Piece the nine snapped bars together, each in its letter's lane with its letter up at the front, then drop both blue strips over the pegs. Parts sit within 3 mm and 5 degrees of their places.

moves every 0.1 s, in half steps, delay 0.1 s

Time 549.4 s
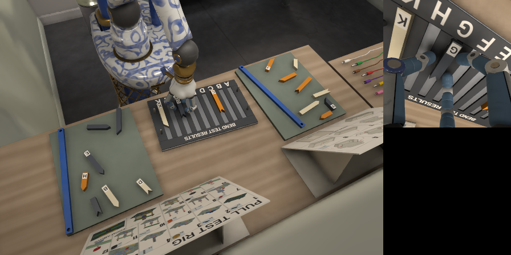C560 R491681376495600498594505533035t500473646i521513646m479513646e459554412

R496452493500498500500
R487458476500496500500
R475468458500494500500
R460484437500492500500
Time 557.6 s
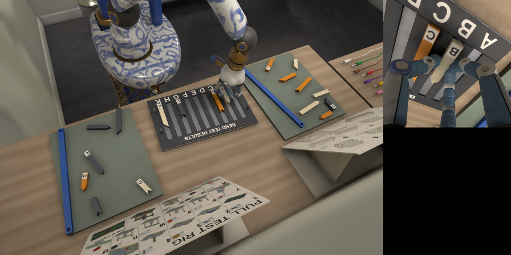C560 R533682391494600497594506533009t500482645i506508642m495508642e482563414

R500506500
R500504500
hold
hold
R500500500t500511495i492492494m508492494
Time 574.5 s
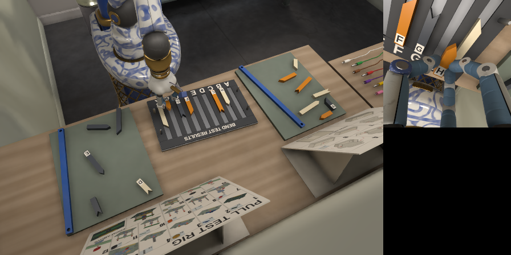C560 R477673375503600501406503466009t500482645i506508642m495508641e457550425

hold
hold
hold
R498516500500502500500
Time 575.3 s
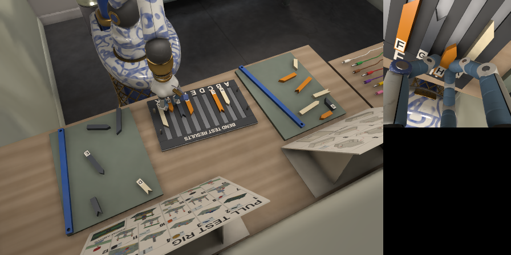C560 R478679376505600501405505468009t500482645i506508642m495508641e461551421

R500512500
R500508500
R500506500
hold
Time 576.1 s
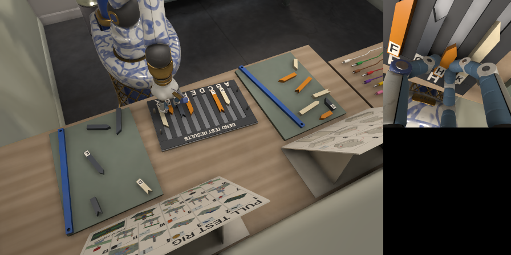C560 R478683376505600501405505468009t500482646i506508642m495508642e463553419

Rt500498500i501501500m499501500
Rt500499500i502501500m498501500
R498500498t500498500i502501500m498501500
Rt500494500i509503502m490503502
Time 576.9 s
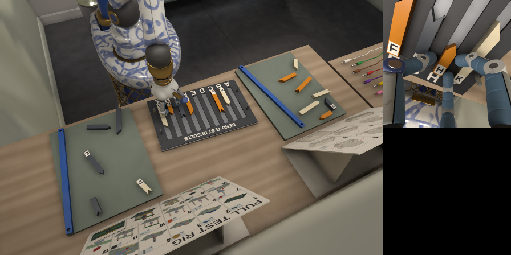C560 R478682376505600501405505468031t500473646i518512645m482512645e463553419

R500474500i505502502m495501502
R498460498i502501501
R494452493m499500500
R482458481502496500500
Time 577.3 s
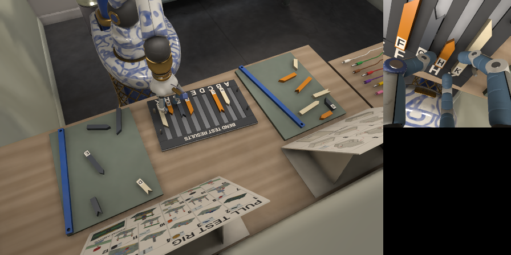C560 R478676376505600501405505468038t500473647i523514647m477513647e459550423

R467468468500492500500
R447484450500488502500
R431494435500486502500
R423500424500484502500e520516451
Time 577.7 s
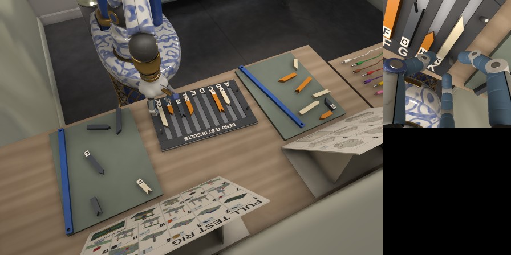C560 R468670367505600502408505461037t500473647i523514647m477513646e454549423

R418502421498482502500e519522443
R414502420498480502500
R414500418498480502500
R416500417498482502500
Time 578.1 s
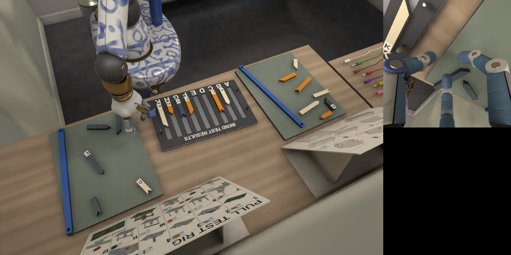C560 R450670349504600502414505449037t500473647i523514647m477513646e457554411

R416502419498482502500
R416502419498482500500
R417506423498482500500
R429514433498484502500
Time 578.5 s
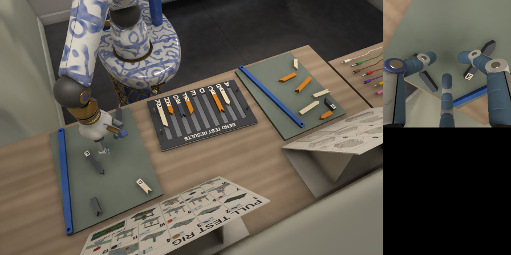C560 R431670331503600503422504437037t500473647i523514647m477513646e454561394

R444520444498486502500
R461518461498490500500
R477514478
R492508491
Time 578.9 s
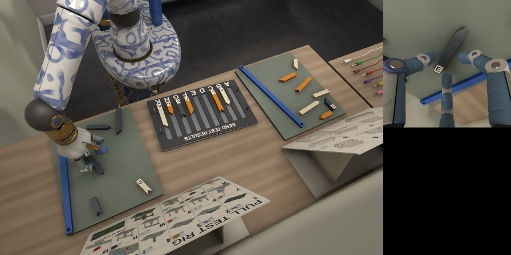C560 R420674320503600503428504430037t500473647i523514647m477513646e448570382

hold
hold
R500498500
R500500500
R500514500500498500500
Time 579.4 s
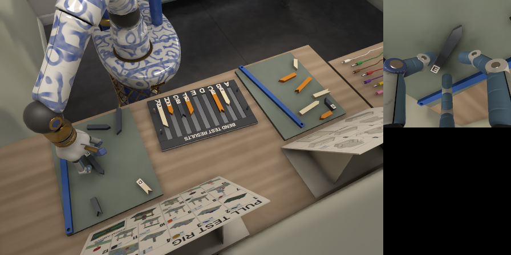C560 R419675319502600502428503430037t500473647i523514647m477513646e448571381

R502528500
R502532500
R500530502
R498520502
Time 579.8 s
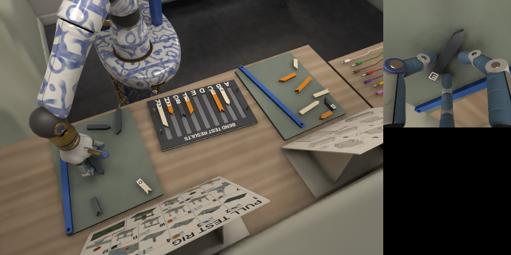C560 R420681319502600502429503430037t500473647i523514647m477513646e448573379

R500512500
R500506500
hold
hold
R500500500t500506500i495497500m504498500
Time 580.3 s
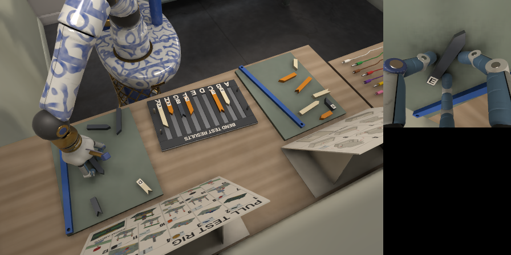C560 R420683319502600502429503430037t500473647i523514647m477513646e447574378

R500498500t500512500i490494500m509495500
Rt500504499i495497498m504498499
R500498500t500511495i485491493m514492494
Rt500518490i478487485m522487486
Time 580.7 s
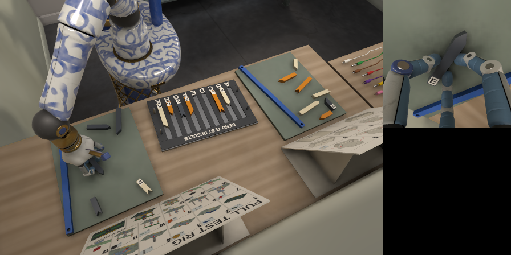C560 R420683319502600502429503430024t500480647i517510646m483510646e447574378

Rt500523488i475485483m526485483
Rt500523488i483486488m517486488
R500496500t500522488i485486488m515486488
R500486500
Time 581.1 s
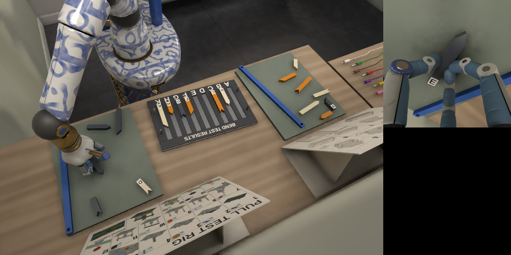C560 R420682319502600502429503430009t500482646i506508641m494508641e447574378

R500474502
R503460504
R507452505
R524458516500502500500
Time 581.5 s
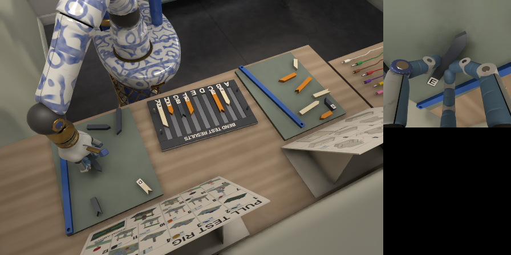C560 R420676320502600502429503430009t500482646i505508641m494508642e448571381

R543468528500506500500
R567480545500510500500
R585492558500512500500
R600498567502514500500e545468560
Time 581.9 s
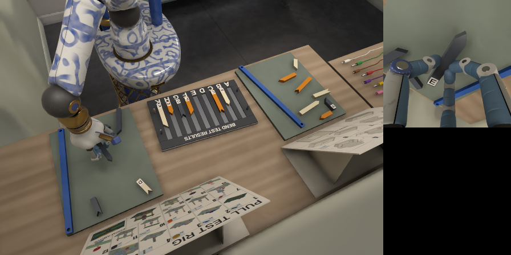C560 R432670328502600501425503434009t500482646i505508641m494508642e452564390

R607500572502516500500
R607500574502516500500i485486488
R607500574502516500500
R607498574502516500500
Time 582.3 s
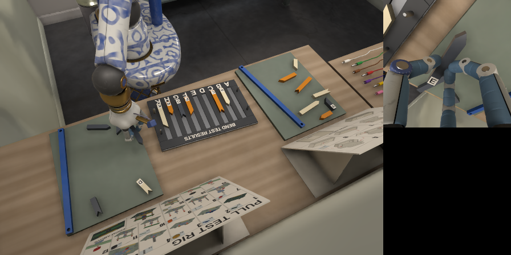C560 R455670344502600501418503443009t500482646i505508641m494508641e460557404

R607498574500516498500
R607500574500514498500
R607500572502514498500
R607500572502516498500
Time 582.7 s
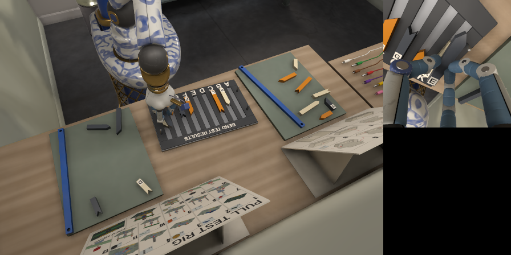C560 R479670360503600501412503453009t500482646i505508641m494508642e464553417

R604502570502516498500
R591510563502514500500
R574516550502512500500
R550516535502508498500
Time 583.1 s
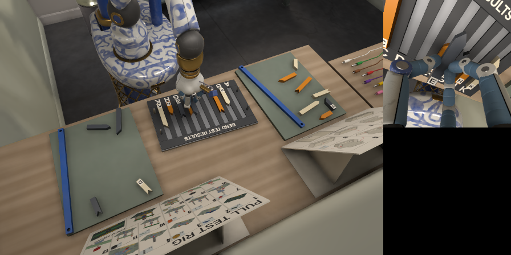C560 R500672375502600501407503463009t500482646i505508641m494508642e468553425

R529512521
R512506508
R504500501
hold
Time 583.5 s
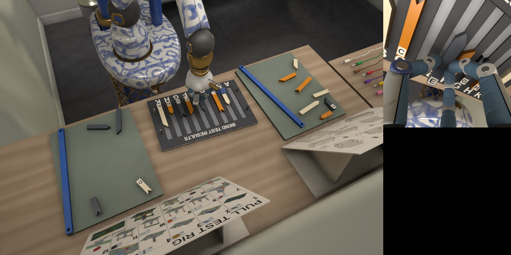C560 R506674379503600501406504465009t500482646i505508641m494508642e472554427

hold
R500514498502500500500
R499530496
R499532496502500500500
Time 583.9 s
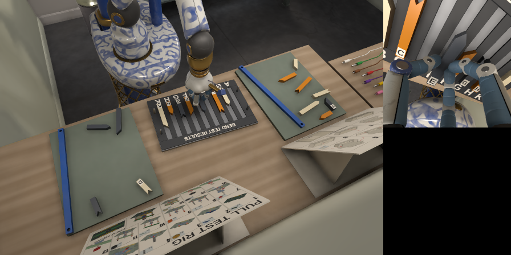C560 R506676379504600502406504465009t500482646i505508641m494508642e473555426

R498526498
R498518500
R500510500
R500508500
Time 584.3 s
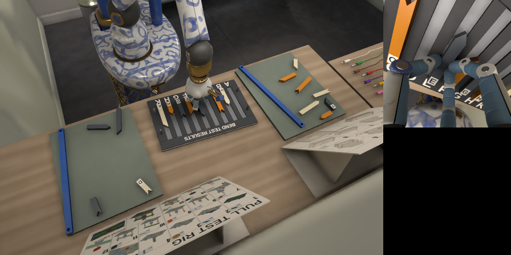C560 R506681379504600503406505465009t500482646i505508641m494508642e477557423

R500508500
hold
hold
Rt500517492i488490491m512490491
R498498500t500506497i496496497m504496497
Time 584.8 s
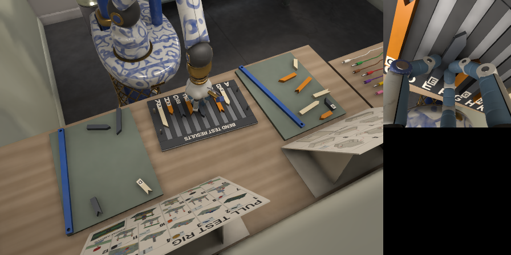C560 R506683379504600503406505465009t500482646i505508641m494508642e478558422

Rt500499500i501500500m499500500
Rt500499500i501501500m499501500
Rt500499500i502501500m499501500
Rt500499500i502501500m498501500
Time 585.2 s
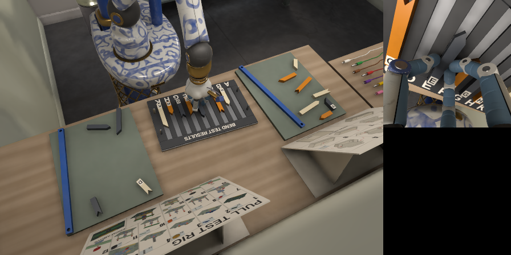C560 R506682379504600503406505465013t500479646i506509642m493509642e478558422

Rt500495500i507503501m493503501
Rt500493500i511503503m490503503
Rt500495500i512503503m489503503
Rt500498500i510502503m491502503
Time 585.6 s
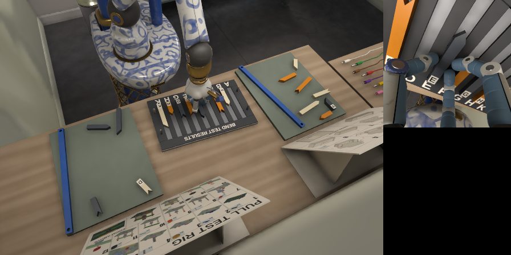C560 R506682379504600503406505465023t500475646i512511643m487511643e478558422

R500494500i506501502m494501502
R500484500i504501502
R500470498m498500501
R497456496
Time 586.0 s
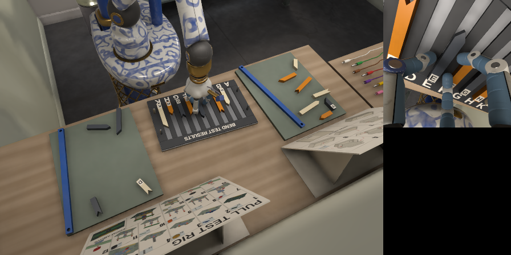C560 R506681379504600503406505465035t500473646i522513646m479513646e477557423

R489452488i501500500m499500500
R478460472500498500500
R462474453
R443488432500496502500
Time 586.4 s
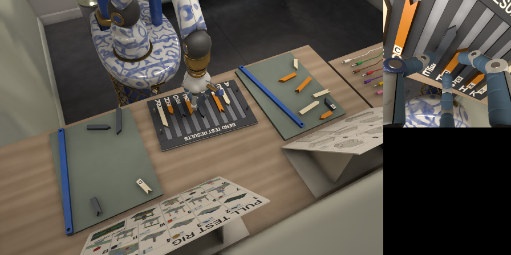C560 R503671375504600503407505465037t500473646i523513647m478513646e470554425

R429498415500494502500
R419502404500494500500
R414500401498494500500
R414500399498492500500
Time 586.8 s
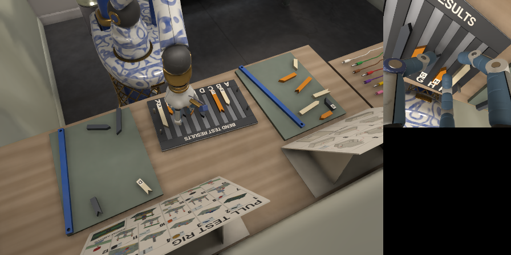C560 R488670357504600503408505461037t500473646i523513647m478513646e469556416

R416500399498492500500e500530433
R413500397498494502500
R414500399498494502500
R416500399498492500500
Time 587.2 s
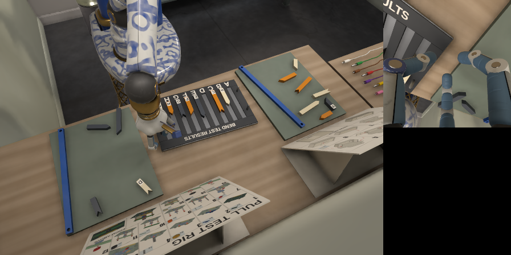C560 R469670335503600503410504456037t500473646i523513647m478513646e469562400

R416500399496492501500
R416502399496494501500
R416502399498494500500
R416504401498494500500
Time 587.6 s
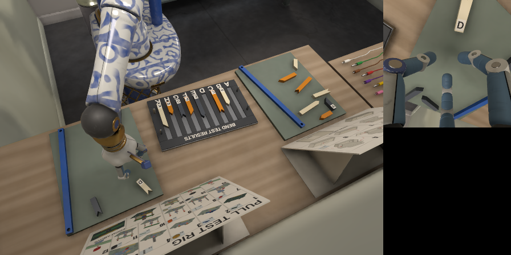C560 R450670312503600503413504451037t500473646i523513647m478513646e462573383

R421508406496494501500
R434516420496494499500
R450520437498496498500
R467518458498498500500
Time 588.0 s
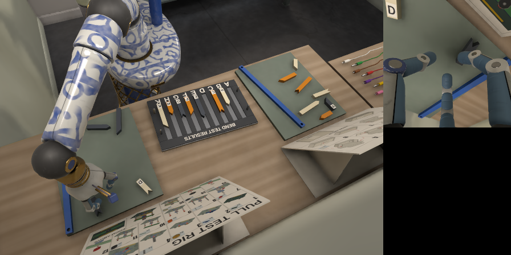C560 R433672292503600502415504447037t500473646i523513647m478513646e450590367

R483514475
hold
hold
hold
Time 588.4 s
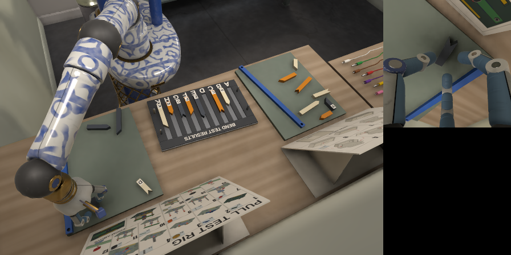C560 R428675285503600502416503446037t500473646i523513647m478513646e444599362

R500500500
hold
R500510500500498500500
R500522500
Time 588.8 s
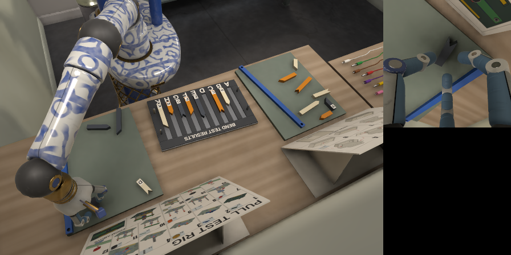C560 R428675285502600502416503446037t500473646i523513647m478513646e444598362

R500530500
R500530500
R500522502
R500514500
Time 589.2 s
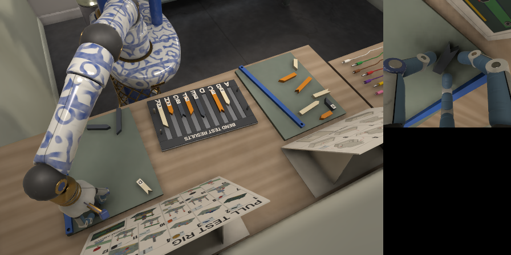C560 R428681285502600502416503446037t500473646i523513647m478513646e445601361

R500508500
hold
hold
R500498500t500504500i496498500m503498500
Rt500509500i492495500m508495500
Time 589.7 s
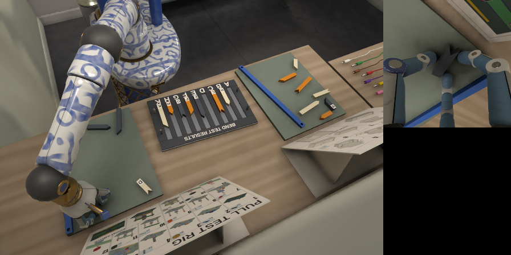C560 R428683285502600502416503446037t500473646i523513646m478513646e445601361

Rt500511500i490494500m509495500
Rt500505498i493496497m507496497
Rt500512494i484490491m516490491
Rt500520488i476485483m524485483
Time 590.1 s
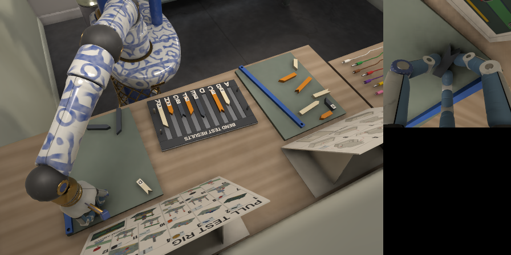C560 R428682285502600502416503446021t500481647i516510647m484510647e445601361

R500498500t500522488i477486483m523485483
R500496500t500522488i482486486m518486486
R500486502
R500474502
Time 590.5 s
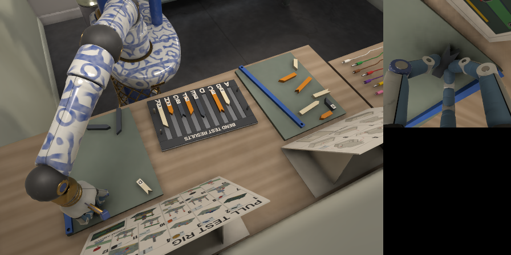C560 R428682285502600502416503446009t500481645i506508641m495507641e445601361

R502460502500498500500
R507450503500494500500
R518456517500482500500
R533468530500468500500
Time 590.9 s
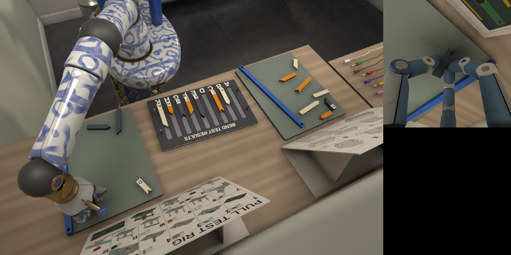C560 R429674286502600502417503444009t500481645i506507641m495507641e445597363

R552482546500450500500
R569494559500434500500
R579498567502426500500e545440550
R584498572502420500500
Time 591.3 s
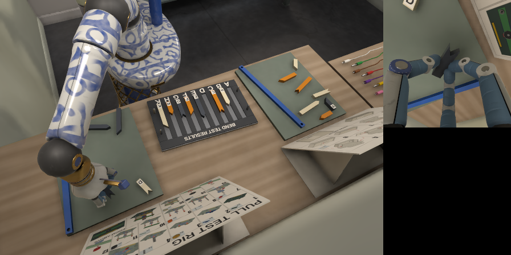C560 R440670295502600502443502418009t500481645i506507641m495507641e452584371

R585498574502418502500
R585498576502418502500
R587498574502420500500
R587500574502420500500
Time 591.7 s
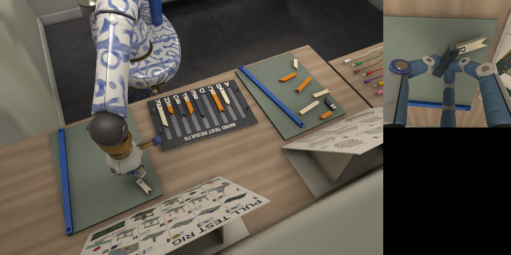C560 R458670312500600502502502400009t500481645i506507641m495507641e459572383

R585500574502418500500
R585498574502418500500
R585498574502420500500
R585498574502420502500
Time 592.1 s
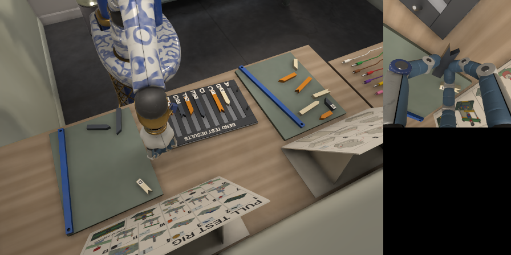C560 R477670329498600502561503421009t500481645i506507641m495507641e462564394

R587498574502420500500
R587500574502420500500
R584502572502420500500
R582504571502422500500
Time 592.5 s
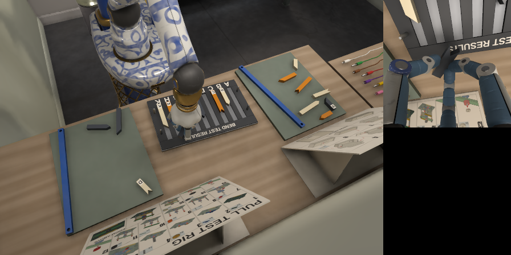C560 R496670346496600501596504472009t500481645i506507641m495507641e465560402

R571508565500432500500
R556514552500444500500
R540516535502462500500
R522514520502478500500
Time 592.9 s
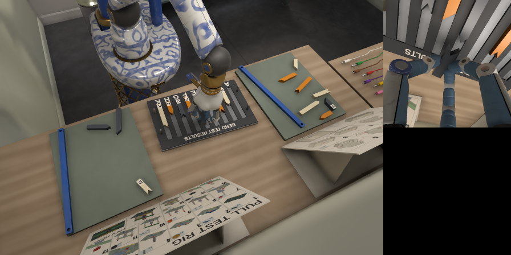C560 R512672360496600498597504524009t500481645i506507641m495507641e469560405

R510506510
R503500504500498498500
hold
hold
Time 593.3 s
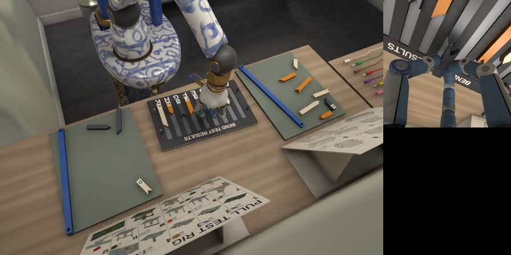C560 R515674363496600499594504534009t500481645i506507641m495507641e470560405

R497516496500502500500
R497530495498502502500
R499532494498502502500
R500526498
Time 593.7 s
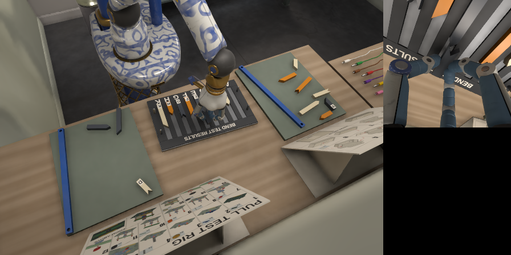C560 R515677362496600498594505534009t500481645i506507641m495507641e472562404

R498518502
R499510504
R499508504
R498508502
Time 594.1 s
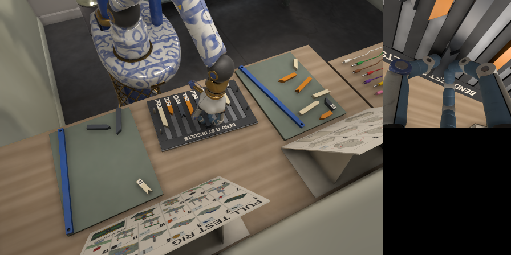C560 R515682362495600498594505533009t500481645i506507641m495507641e473563402

hold
R500502500
hold
hold
R500500500t500512495i492493494m508493494
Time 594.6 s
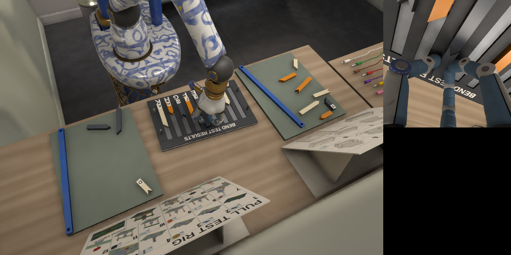C560 R515682362495600498594505533009t500481645i506508642m495508641e474564402

Rt500499500i499500500m501500500
Ri501500500m499500500
R500500500t500498500i501500500m499500500
Rt500498500i502500500m498501500
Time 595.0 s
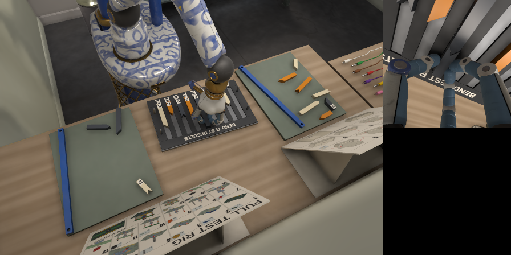C560 R515682362495600498594505533012t500479646i507509642m493509642e474564402

Rt500498500i502501500m498501500
Rt500494500i509503502m491503502
Rt500492500i513504503m488503503
Rt500492501i512503503m488503503
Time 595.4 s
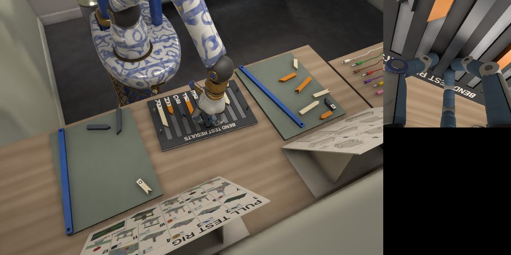C560 R515682362495600498594505533021t500476646i512510643m489510643e474564402

R500496500t500496501i508502503m492502503
R500488500t500501501i507502503m493502503
R500474500t500503500i506502502
R498458498t500503500i502501500m498501500
